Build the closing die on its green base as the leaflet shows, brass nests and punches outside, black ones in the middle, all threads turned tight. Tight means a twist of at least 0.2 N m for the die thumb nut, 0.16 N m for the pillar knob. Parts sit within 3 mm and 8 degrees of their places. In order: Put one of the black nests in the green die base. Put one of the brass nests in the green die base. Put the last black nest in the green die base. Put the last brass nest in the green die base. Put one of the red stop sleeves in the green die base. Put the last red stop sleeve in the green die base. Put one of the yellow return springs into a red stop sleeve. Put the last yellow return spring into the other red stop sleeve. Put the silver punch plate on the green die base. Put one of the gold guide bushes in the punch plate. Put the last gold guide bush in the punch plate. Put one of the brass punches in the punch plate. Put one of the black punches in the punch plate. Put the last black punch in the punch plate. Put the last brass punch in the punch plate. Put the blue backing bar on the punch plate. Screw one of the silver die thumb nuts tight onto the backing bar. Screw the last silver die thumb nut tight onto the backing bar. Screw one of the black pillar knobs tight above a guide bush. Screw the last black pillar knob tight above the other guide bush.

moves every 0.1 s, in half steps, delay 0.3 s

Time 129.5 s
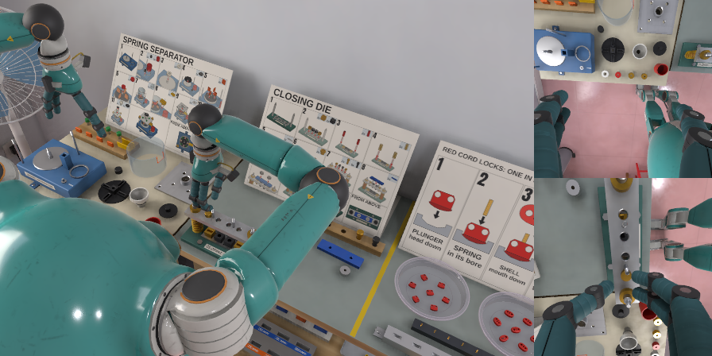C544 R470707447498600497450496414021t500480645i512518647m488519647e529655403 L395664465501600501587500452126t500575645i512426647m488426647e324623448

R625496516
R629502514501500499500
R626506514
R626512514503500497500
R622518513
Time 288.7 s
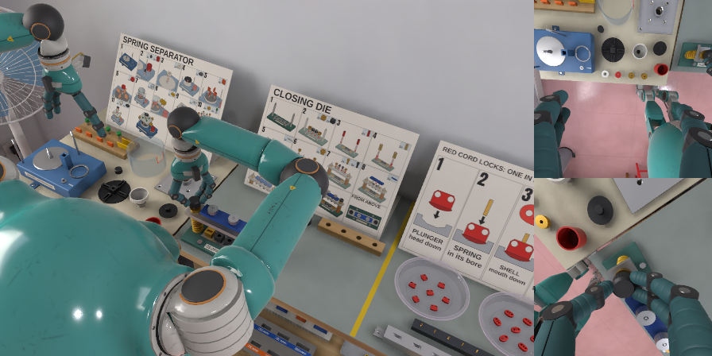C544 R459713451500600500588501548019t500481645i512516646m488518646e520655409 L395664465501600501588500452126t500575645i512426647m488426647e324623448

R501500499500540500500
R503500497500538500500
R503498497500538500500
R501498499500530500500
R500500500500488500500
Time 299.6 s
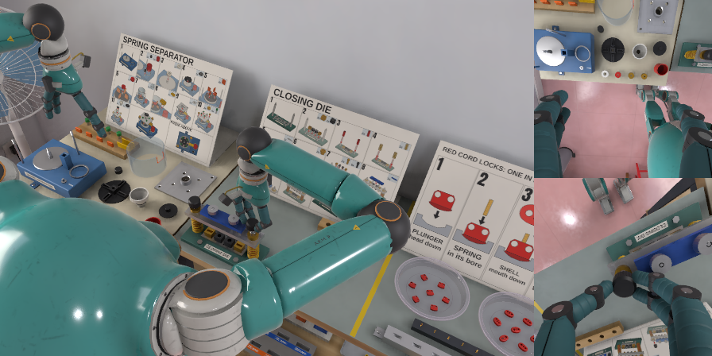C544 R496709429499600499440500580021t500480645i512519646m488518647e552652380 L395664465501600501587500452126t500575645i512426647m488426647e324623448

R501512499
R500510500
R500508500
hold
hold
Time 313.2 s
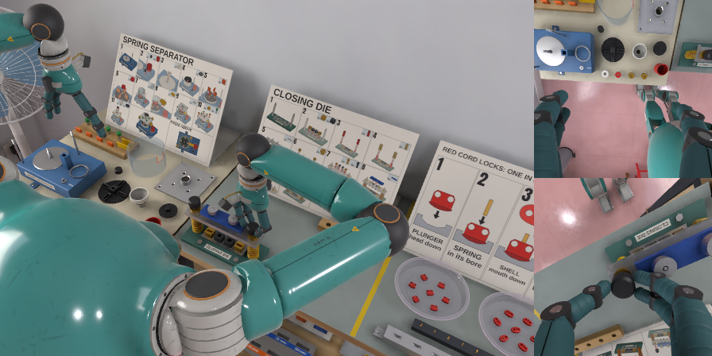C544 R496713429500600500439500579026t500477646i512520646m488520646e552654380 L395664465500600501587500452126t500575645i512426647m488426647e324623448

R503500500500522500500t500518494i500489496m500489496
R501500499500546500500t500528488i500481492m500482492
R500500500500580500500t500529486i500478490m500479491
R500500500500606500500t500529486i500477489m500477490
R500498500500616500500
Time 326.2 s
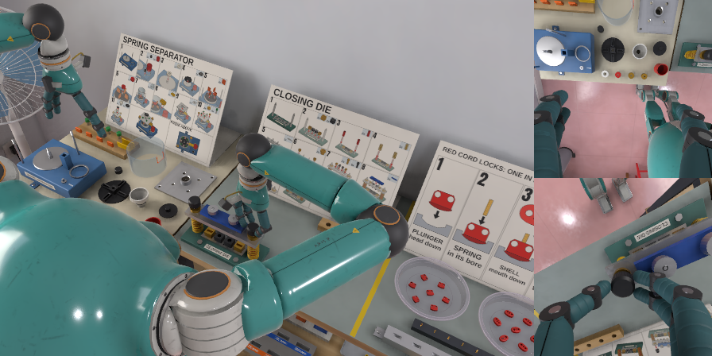C544 R496713429499600500441500581026t500477645i512520647m488520646e552655380 L395664465501600501587500452126t500575645i512426647m488426647e324623448

R501500499500532500500t500518494i500487495m500487495
R501500499500564500500t500521492i500484493m500484494
R500500500499592499500
R500500500499610499500i500484493m500484494
R500500500500618500500t500520491i500483492m500483493
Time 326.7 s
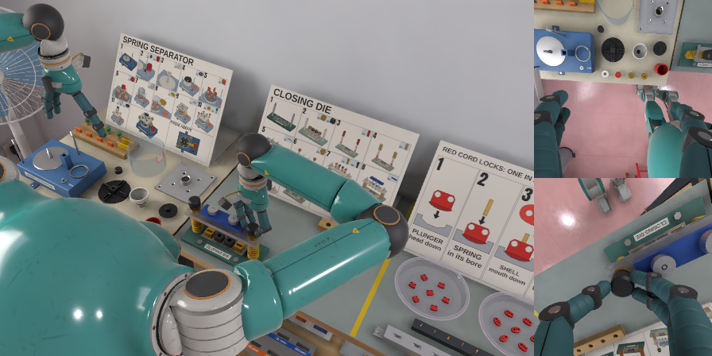C544 R496713429499600500447499585022t500478645i512516647m488517646e552655379 L395664465501600501588500452126t500575645i512426647m488426647e324623448

R500500500501616499500t500522491i500482492m500482493
R500500500500602500500t500524489i500480491m500480492
R500500500501584501500t500526488i500478490m500479491
R500500500501564501500
R500500500500548500500
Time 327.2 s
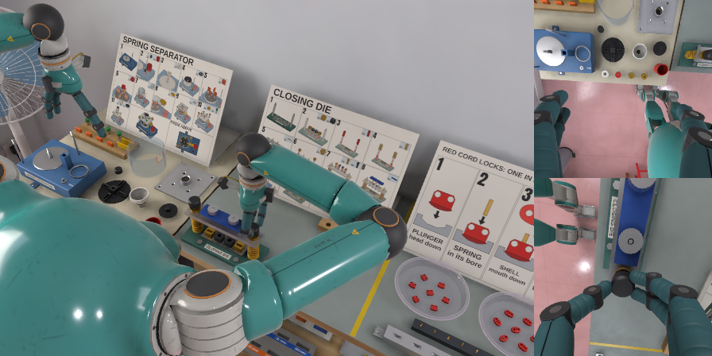C544 R496713429500600500531500595020t500479645i512516646m488516646e551657380 L395664465501600501587500452126t500575645i512426647m488426647e324623448

R500500500500542500500
R500500500500540500500
R500500500500540500500e499494501
R500500500500540500500
R500500500501540499500
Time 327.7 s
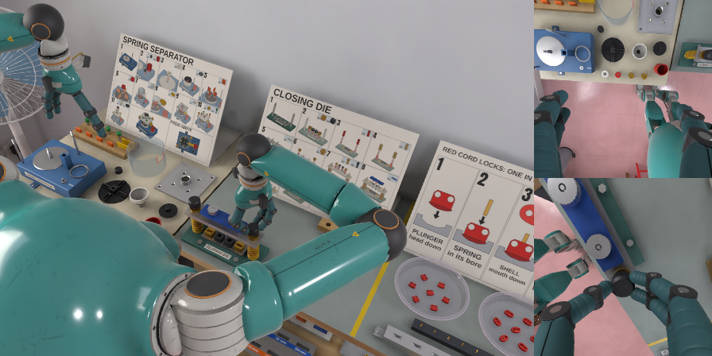C544 R496713429499600500585501553020t500479645i512516646m488516646e552658379 L395664465501600501587500452126t500575645i512426647m488426647e324623448

R500500500501538499500
R500500500500538500500
R500500500500540500500
R500500500500542500500
R499500499500538500500
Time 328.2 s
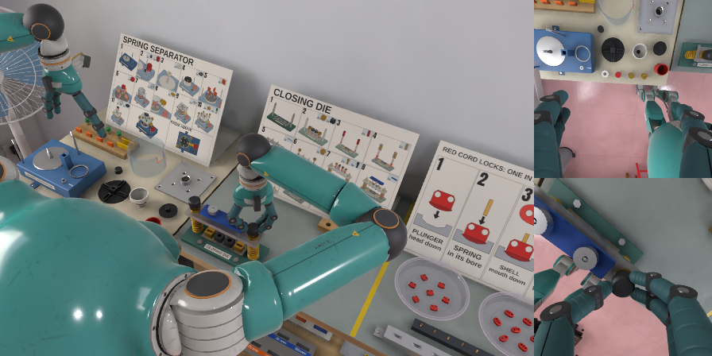C544 R496713429500600501598500519020t500479645i512516646m488516646e551657379 L395664465501600501588500452126t500575645i512426647m488426647e324623448

R500500500500500500500
hold
hold
hold
hold
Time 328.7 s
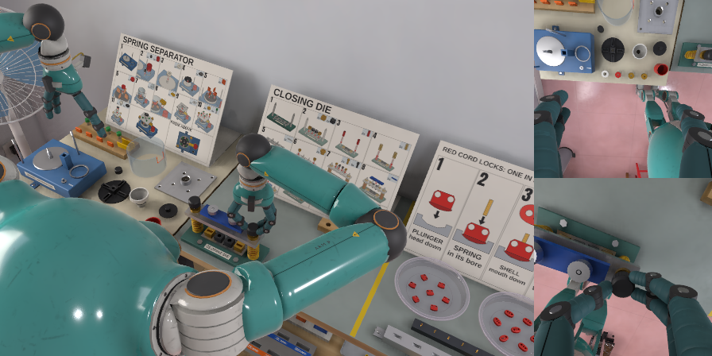C544 R496713429500600500600500494020t500479645i512515646m488516646e551658379 L395664465501600501587500452126t500575645i512426647m488426647e324623448

R500500500500502500500
R500500500500516500500
R500500500500530500500
R500500500500522500500
hold
R499500499500502500500i500481491m500478490
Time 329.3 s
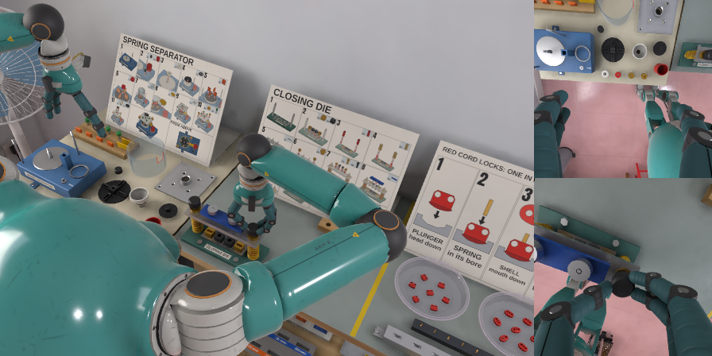C544 R496713429499600500599501489020t500479645i512515646m488516646e552658379 L395664465501600501587500452126t500575645i512426647m488426647e324623448

hold
hold
R499500499500506500500
R499500499500510500500
hold
hold
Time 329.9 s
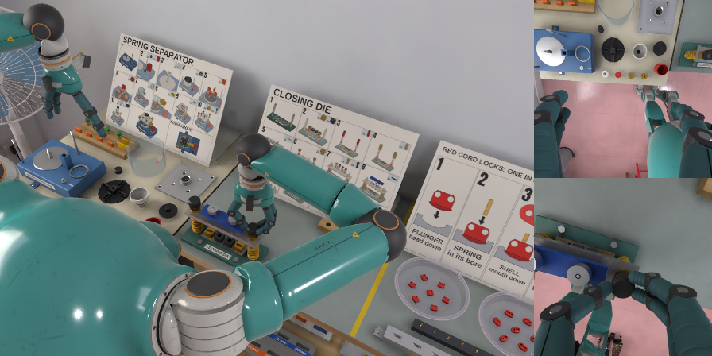C544 R496713430500600501598500482019t500479645i512514646m488517646e551658379 L395664465501600501587500452126t500575645i512426647m488426647e324623448

Rt500520491i500486494m500483493
Rt500507497i500495498m500494498
Rt500499500i500501500m500501500
Rt500498500i500502500m500502500
Rt500497500i500503500m500503500
Rt500497500i500503500m500503500
hold
Rt500501500i500502500
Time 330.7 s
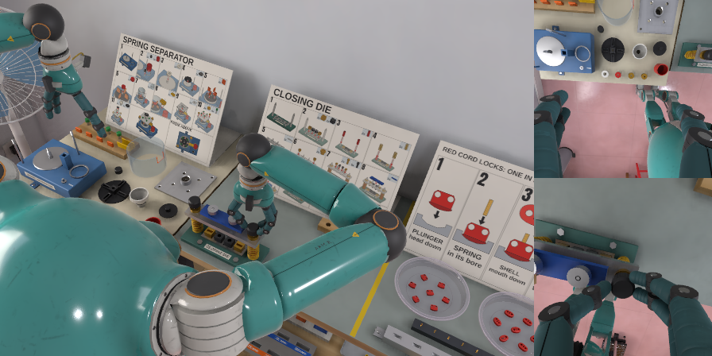C544 R496713430500600501598500478023t500477645i512516646m488519647e551658379 L395664465501600501587500452126t500575645i512426647m488426647e324623448

hold
Ri500500499
Rt500500501i500503500m500502500
Rt500499501i500504501
Ri500504501m500502500
R501496499t500499500i500503501
R501478499t500499500i500502500m500501500
R507456496
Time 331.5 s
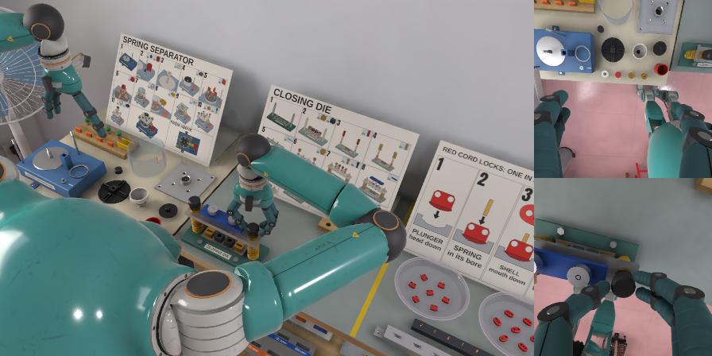C544 R496713429500600501597500478030t500476645i512522646m488523647e551658379 L395664465501600501587500452126t500575645i512426647m488426647e324623448

R523436481
R543428466
R562438454
R571454448
R559468454
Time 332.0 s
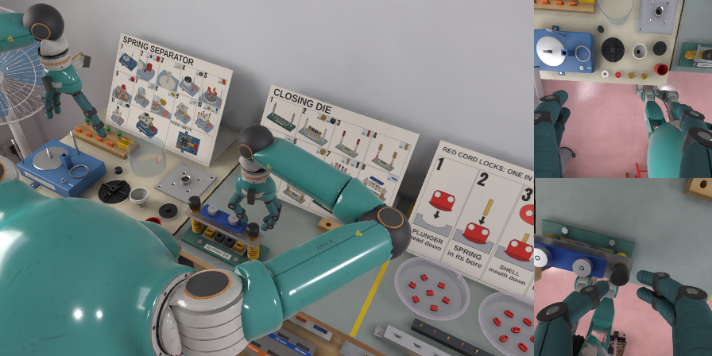C544 R497706429500600501597500478033t500475645i512524646m488525647e553653377 L395664465501600501587500452126t500575645i512426647m488426647e324623448

R540478469
R519490485
R507498496
hold
hold
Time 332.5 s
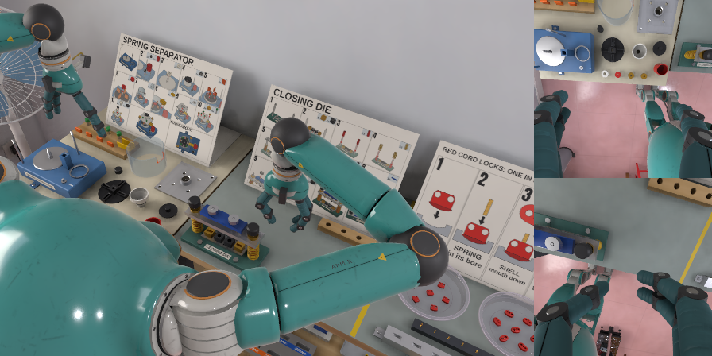C544 R513692416500600501597500478033t500475645i512525646m488525647e561645359 L395664465501600501587500452126t500575645i512426647m488426647e324623448

hold
hold
hold
hold
hold
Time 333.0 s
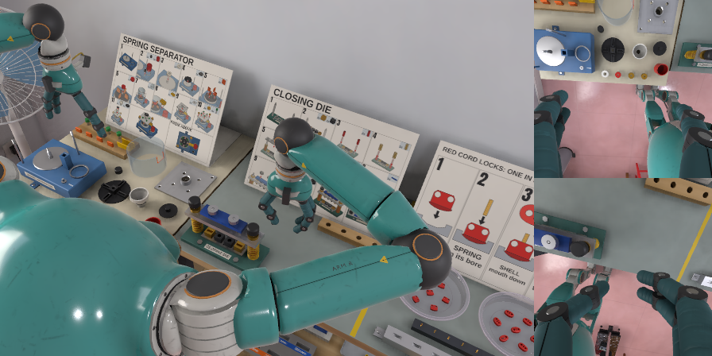C544 R514692416500600501597500478033t500475645i512525646m488525647e561645358 L395664465501600501588500452126t500575645i512426647m488426647e324623448

hold
hold
hold
hold
hold
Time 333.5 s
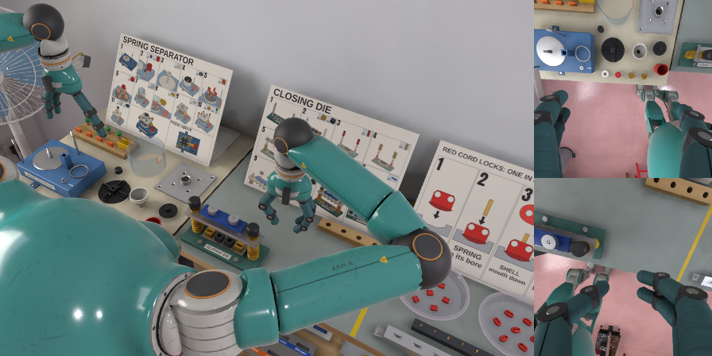C544 R514692416500600501597500478033t500475645i512525646m488525647e561645358 L395664465501600501587500452126t500575645i512426647m488426647e324623448

done
